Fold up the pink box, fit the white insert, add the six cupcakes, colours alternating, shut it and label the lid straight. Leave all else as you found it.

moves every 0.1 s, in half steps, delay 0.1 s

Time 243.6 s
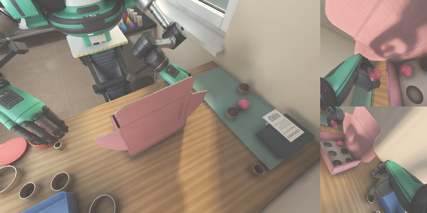C554 R427585299512599493587486452040t515519624i521574626m504574625r487575622l472577609e330571347 L514604339526596505421519558023t515480625i514428625m506456566r490458559l478460554e514591427

L429504451475480520500
L429510451475480520500e449512460
L429514451476480519500e449510464
L432518450476482519500e446510470
L432524450476482519500e443512475
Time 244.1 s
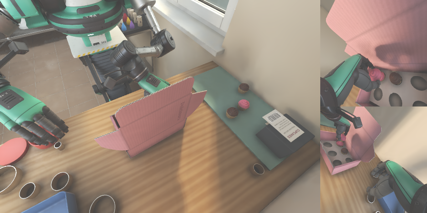C554 R427585299512599493587486452040t515519624i521574626m504574625r487575622l472577609e330571347 L494606325509599486409514539023t515480625i514428625m506456566r490458559l478460554e500595416

L433530451476482519500
L435534452473480519500
L443540454472480521500
L452542459472480521500e463508493
L470528476483486514500e484502496
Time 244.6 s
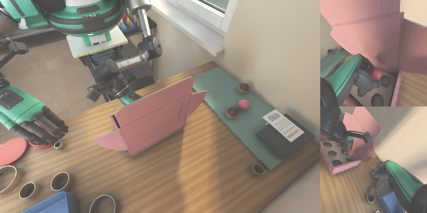C554 R427585298512599493587486452040t515519624i521574626m504574625r487575622l472577609e330571347 L477615312496593464402503520023t515480625i514428625m506456566r490458559l478460554e485598411

L489510491
hold
hold
L498506495
L494516490499498502500e501492494
L494522490e506492494
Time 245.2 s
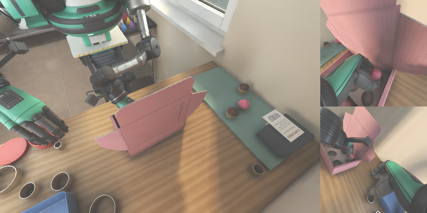C554 R427585299512599493587486452040t515519624i521574626m504574625r487575622l472577609e330571347 L475617309493591459401500516023t515480625i514428625m506456566r490458559l478460554e483598410

L498520495e509494496
L500512500
hold
L499500502t499495499i501504500
hold
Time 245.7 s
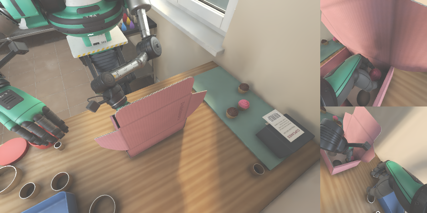C554 R427585298512599493587486452040t515519624i521574626m504574625r487575622l472577609e330571347 L474622308493591458401499515023t515480625i514428625m506456566r490458559l478460554e484597409

L500500500
L502506501t501493499i501507499
L504512505
L504516505
L501516503
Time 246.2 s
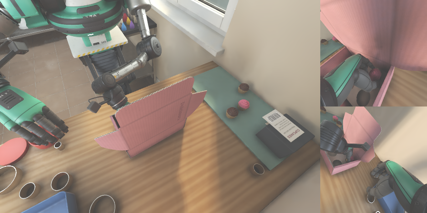C554 R427585298512599493587486452040t515519624i521574626m504574625r487575622l472577609e330571347 L474623308493591459401499515022t514479624i515427626m506456566r490458559l478460554e484597410

hold
hold
hold
L502500501t500497500i500503500
Lt500501500i500499500
hold
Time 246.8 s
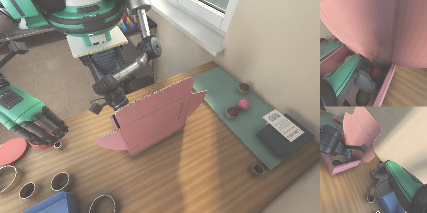C554 R427585299512599493587486452040t515519624i521574626m504574625r487575622l472577609e330571347 L474625308493591458401499515022t514479624i515427626m506456566r490458559l478460554e484598410

Lt500502500i500498500
Lt500502500i500498500
Lt500503500i500497500
Lt501507500i500493500m500500503r500500502l500500502
Lt501506500m500500505r500501505l500500503
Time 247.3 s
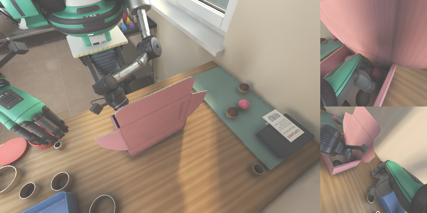C554 R427585299512599493587486452040t515519624i521574626m504574625r487575622l472577609e330571347 L474625308493591458401499515027t514482624i515424626m506456566r490458559l478460554e484598411

Lm500500506l500500503
Li500499499r500502503
Lm500500503r500500502l500500502
Lr500500502
hold
hold
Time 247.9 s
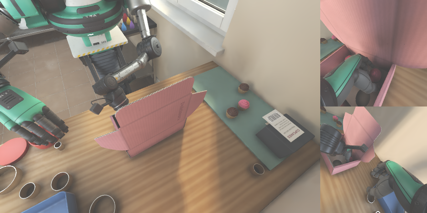C554 R427585299512599493587486452040t515519624i521574626m504574625r487575622l472577609e330571347 L474625308493591458401499515036t514488624i515418625m506457574r490460566l478460558e484598411

Ll501501501
L500494500
L500468500
L500442500
L504442505501500498500
L513456514505502498500
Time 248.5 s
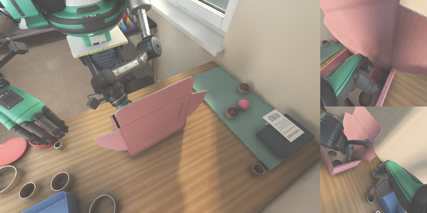C554 R427585299512599493587486452040t515519624i521574626m504574625r487575622l472577609e330571347 L475618308493591458401499515036t514488624i515418625m506457574r490460566l479461559e484597409

L541464537512504495500e538494510
L572466559519506495500e560496524
L593472568522506494500e569498536
L601480570519506495500e567498544
L604484568519508495500e567496549
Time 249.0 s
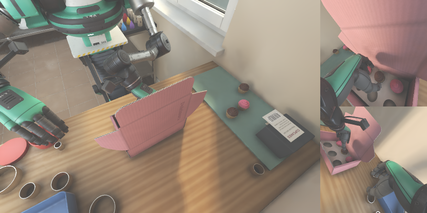C554 R427585299512599493587486452040t515519624i521574626m504574625r487575622l472577609e330571347 L490610321496596471402502519036t514488624i515418625m506457574r490460566l479461559e495596413

L604488563519508495500e564490550
L605494561520508493500
L606496560520508493500
L607496558519508495500
L609496554519508495500
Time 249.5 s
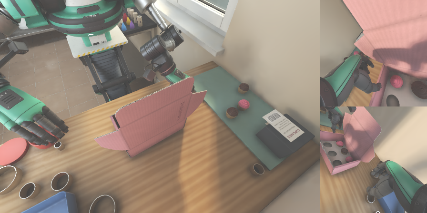C554 R427585299512599493587486452040t515519624i521574626m504574625r487575622l472577609e330571347 L518608338500599488404503527036t514488624i515418625m506457574r490460566l479461559e511594427

L610498553520508493500e548472545
L610502553523508492500e546468544
L611502551522508494500
L612500549520508493500
L612500549518508492500
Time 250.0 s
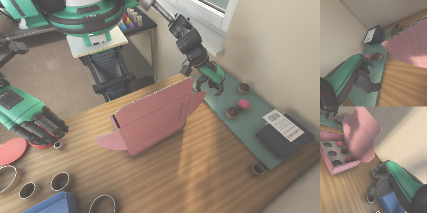C554 R427585299512599493587486452040t515519624i521574626m504574625r487575622l472577609e330571347 L548608352505600507406503534036t514488624i515418625m506457574r490460566l479461559e523587439

L610502550518508492500
L610502550520508493500
L611504548520508493500
L611506548518508492500
L608512549518508492500e516472512
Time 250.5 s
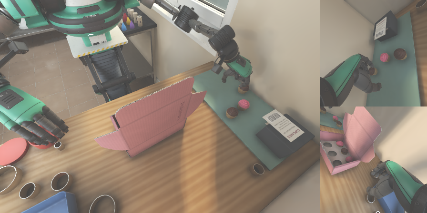C554 R427585299512599493587486452040t515519624i521574626m504574625r487575622l472577609e330571347 L578609365513596524409502542036t514488624i515418625m506457574r490460566l479461559e529580446

L599518544520508493500
L586522539520508493500
L550518521515506494500
L517508507
hold
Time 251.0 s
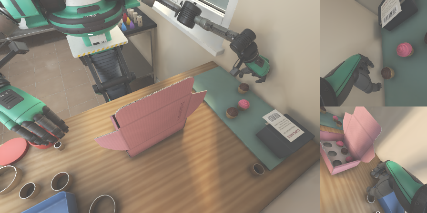C554 R428585299512599493587486452040t515519624i521574626m504574625r487575622l472577609e330571347 L599613375519591538412499547036t514488624i515418625m506457574r490460566l479461559e532575446

hold
hold
hold
hold
L499500497
hold
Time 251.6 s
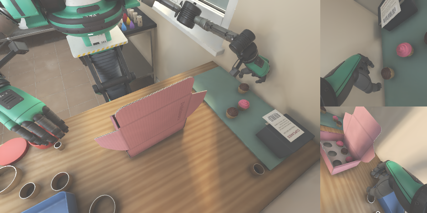C554 R427585299512599493587486452040t515519624i521574626m504574625r487575622l472577609e330571347 L598613375520591538412500547036t514488624i515418625m506457574r490460566l479461559e532575446

hold
hold
L500520500t500501500i500499500
L499540497
L499548497
L500544500
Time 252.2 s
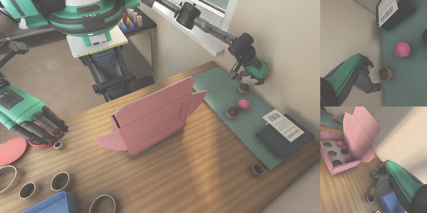C554 R427585299512599493587486452040t515519624i521574626m504574625r487575622l472577609e330571347 L598617374520591538412500547037t514489624i515418625m506457574r490460566l479461559e531576446

L499540502
L500536500
L500522500
hold
hold
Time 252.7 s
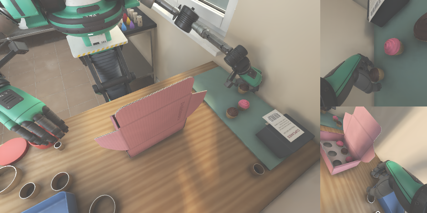C554 R427585299512599493587486452040t515519624i521574626m504574625r487575622l472577609e330571347 L598627374520591538412500547037t514489624i515417625m506457574r490460566l479461559e529579445

hold
hold
L501500503m500500501
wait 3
Lt500495500i500506500
L501500503t500489500i500511500
Lt500489500i500511500
L498500503t500498500i500502500m500500499
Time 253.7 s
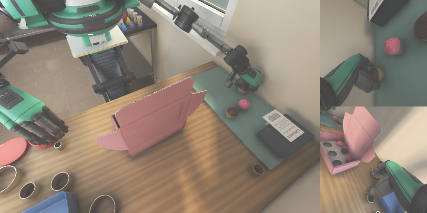C554 R427585299512599493587486452040t515519624i521574626m504574625r487575622l472577609e330571347 L598627375520591538412500547027t515483625i515425625m506457574r490460566l479461559e529579445

Lt501497499i501504499m500500497r500500497l500500498
hold
Lt501494499i501506499m500500497r500500497l501500497
Li500505500m500500497r500500497
Lm500500497r500500497l500499498
Lm500500497l500499498
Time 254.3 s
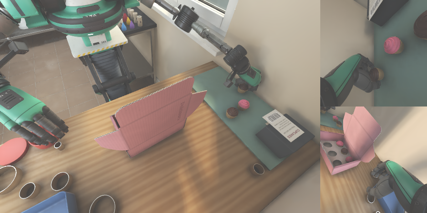C554 R427585299512599493587486452040t515519624i521574626m504574625r487575622l472577609e330571347 L598627375520591538412500547025t515482624i515426625m506457570r490460562l479461556e529579446

Li501505499r500499498
hold
hold
L500476500
L498454499
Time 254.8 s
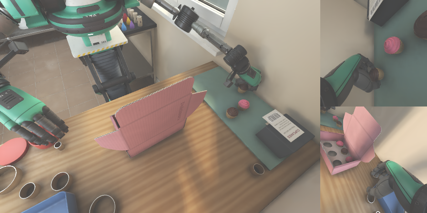C554 R427585299512599493587486452040t515519624i521574626m504574625r487575622l472577609e330571347 L598627375520591538412500547024t515481624i516427625m506457567r490459560l479460554e529579446

L490450497
L473460494
L445468488498498499500
L418472482498496499500e500504512
L401476477498496499500
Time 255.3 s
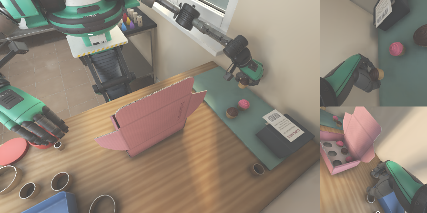C554 R427585299512599493587486452040t515519624i521574626m504574625r487575622l472577609e330571347 L592617374520591537412500547024t515481624i516427625m506457567r490459560l479460554e530578447

L393478474498496499500
L390480471499496502500
L394480468499494502500
L396478465500494500500
L399476464502494501500
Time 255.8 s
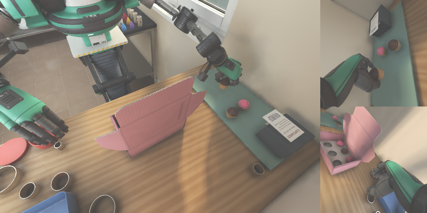C554 R427585299512599493587486452040t515519624i521574626m504574625r487575622l472577609e330571347 L565611367519591536410502544024t515481624i516428625m506457567r490459560l479460554e528581445

L418478470
L440482476501496503500e488500464
L452486480e496490470
L451484477500498500500e519448474
L438482472500496500500e539398467
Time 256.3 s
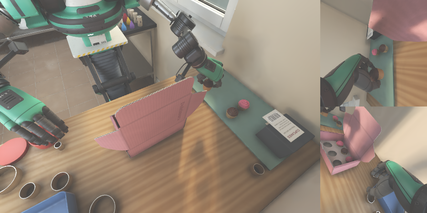C554 R427585299512599493587486452040t515519624i521574626m504574625r487575622l472577609e330571347 L546606360518591537409501540023t515480624i516428625m506457567r490459560l479460554e525583435

L425476467499492502500e533372450
L412478465501490503500e508382436
L403478460501490503500e483400424
L401486460501492503500e466422421
L402496461501492503500e455444424
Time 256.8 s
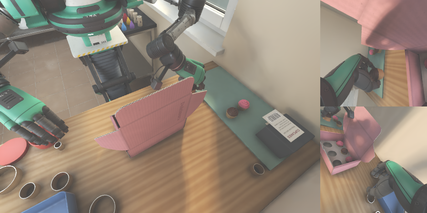C554 R427585298512599493587486452040t515519624i521574626m504574625r487575622l472577609e330571347 L525601352516591538406501535023t515480624i516428625m506457567r490459560l479460554e528556421

L411508466501492503500e452468434
L420520471501492503500e452484443
L430530477502492501500e452488450
L441538483502494501500e456488459
L456546489500494500500e461490467
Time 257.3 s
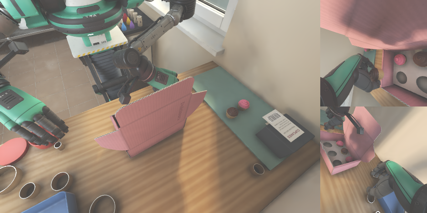C554 R427585299512599493587486452040t515519624i521574626m504574625r487575622l472577609e330571347 L503605344512591541404500528023t515480624i516428625m506457567r490459560l479460554e516547404

L469558494499494502500e467496472
L480552498499494502500e476498482
L493526501
L498504499500500500500
L502500501
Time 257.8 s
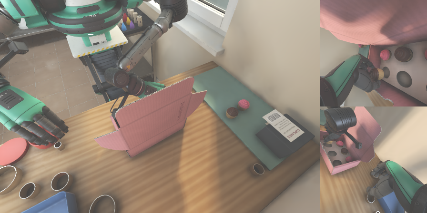C554 R427585298512599493587486452040t515519624i521574626m504574625r487575622l472577609e330571347 L495616342510591541403500523023t515480624i516428625m506457567r490459560l479460554e509546398

hold
hold
hold
L504516500
L508532502
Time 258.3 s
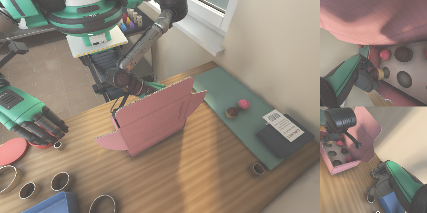C554 R427585298512599493587486452040t515519624i521574626m504574625r487575622l472577609e330571348 L496617342510591541403500523023t515480624i516428625m506457567r490459560l479460554e509546398

L506540501
L504538500
L502532501
L500526500
L500514500
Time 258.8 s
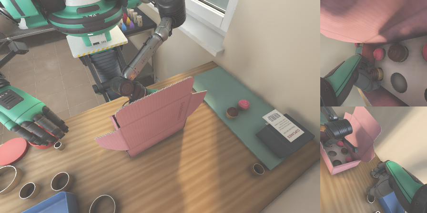C554 R427585298512599493587486452040t515519624i521574626m504574625r487575622l472577609e330571348 L497626342510590541403500523023t515480624i516428625m506457567r490459560l479460554e508551398

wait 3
Lt500498500i500502500
Lt500499500i500501500
Lt500501500i500499500
Lt500502500i500498500
Lt500503500i500498500
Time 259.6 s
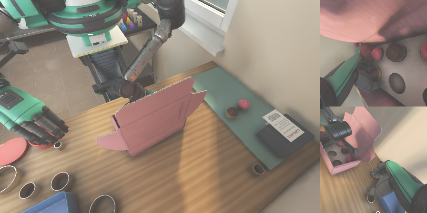C554 R427585298512599493587486452040t515519624i521574626m504574625r487575622l472577609e330571348 L497627342510591541403500523024t515481624i516427625m506457567r490459560l479460554e507552397

Lt500503500i500497500
Lt500504500i500495500m500500503r500500502l500500502
Lt500504500i500495500m500500505r500501504l500500503
Lm500500505r500501504
Lm500500504r500501503
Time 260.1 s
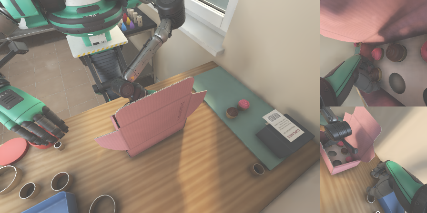C554 R427585299512599493587486452040t515519624i521574626m504574625r487575622l472577609e330571348 L497627342510591541403500523032t515486624i516421625m506457570r490459562l479460556e507552397

Li499499500r500500502l500500502
hold
L500484500r500500501
L498452499l500501501
L501430498497502501500e513456505
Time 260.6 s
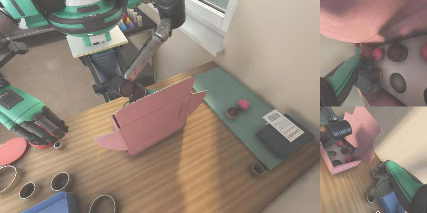C554 R427585298512599493587486452040t515519624i521574626m504574625r487575622l472577609e330571348 L497625342510591541403500523035t515488624i515419625m506457574r490460565l478460559e508551398

L505426498495506502500e516438509
L519436499492510502500e525438521
L537444503490512501500e536450534
L562458507486514504500e551464549
L589468513485516506500
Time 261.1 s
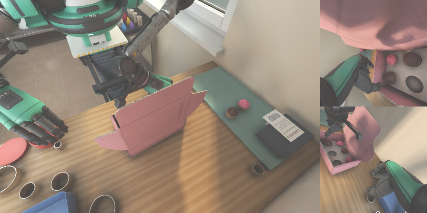C554 R427585298512599493587486452040t515519624i521574626m504574625r487575622l472577609e330571347 L502609342512593534405501531035t515488624i515419625m506457574r491460566l478461559e514538402

L611480519484516507500
L622492523483516509500
L627504523483516509500
L628508521484518507500
L628510517484518507500
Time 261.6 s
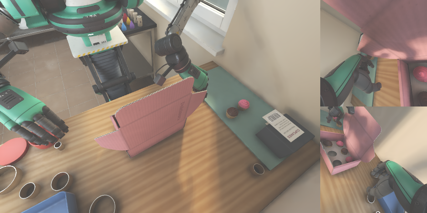C554 R427585299512599493587486452040t515519624i521574626m504574625r487575622l472577609e330571347 L532606346508598519411498545035t515488624i515419625m506457574r491460566l478461559e531535425

L627510514483518509500
L628510512483516509500e519514564
L629508511486516508500e511508550
L630506509486516508500
L629506508483516509500
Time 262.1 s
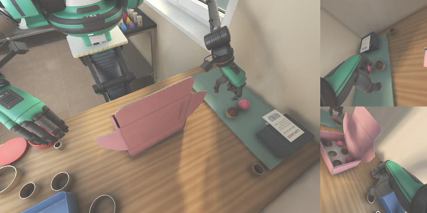C554 R427585299512599493587486452040t515519624i521574626m504574625r487575622l472577609e330571347 L565609348501600506419498559035t515488624i515419625m506457574r491460566l478461559e538539443

L617514508483516509500
L600520506485516510500
L570520505489512508500
L533512502492506502500
hold
